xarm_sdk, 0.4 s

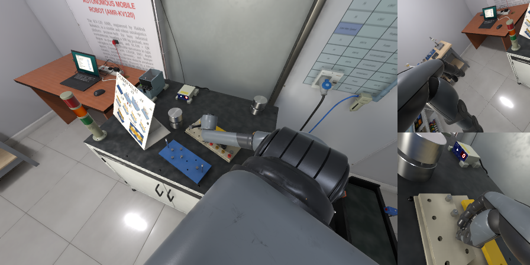R 490 -516 36, 2 -2 -100, 70 -72 3, 5, tips 16 36 123, 24 58 124, 6 57 124, -13 41 61. L 429 392 634, 0 0 -100, -100 0 0, 96, tips 17 13 122, 29 -106 123, 6 -107 125, -18 -107 121. Base. Head -47 51. Camera 102 -55 756, 43 -46 -78, -73 -68 0
right.set_servo_cartesian([490.2, -516.0, 36.4, 178.5, -0.3, 44.2])
right.set_gripper_position(42)
right.move_thumb(16.5, 36.0, 123.4)
right.move_index(24.5, 57.9, 124.2)
right.move_middle(5.6, 56.7, 124.2)
right.move_ring(-13.2, 40.6, 61.3)
left.set_servo_cartesian([428.6, 392.0, 634.3, -180.0, 0.0, -90.0])
left.set_gripper_position(850)
left.move_thumb(16.9, 12.7, 121.9)
left.move_index(29.1, -106.0, 123.5)
left.move_middle(5.6, -106.9, 124.6)
left.move_ring(-18.0, -107.0, 121.0)
base.move(0.0, 0.0, 0.0)
head.move(-47.0, 51.0)

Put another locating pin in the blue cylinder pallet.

right.set_servo_cartesian([482.8, -503.5, 67.5, 178.5, -0.3, 44.3])
right.set_gripper_position(0)
right.move_thumb(17.6, 49.1, 119.4)
right.move_index(24.5, 52.6, 122.3)
right.move_middle(5.6, 51.3, 121.7)
right.move_ring(-13.2, 40.6, 58.7)
left.set_servo_cartesian([428.7, 391.7, 634.3, -180.0, 0.0, -90.0])
head.move(-47.0, 50.9)
